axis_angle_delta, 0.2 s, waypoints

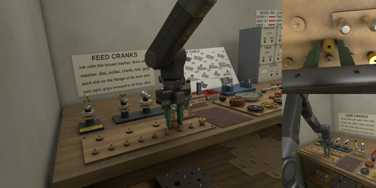R 522 126 887, -1 0 -100, 3 -100 0, 33. Camera 19 415 1129, 92 -32 -22, -35 -93 -8

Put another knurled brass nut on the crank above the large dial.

position: 0.0 0.0 0.0; rotation: 0.90 -0.43 0.00 0.4; gripper: 1.5
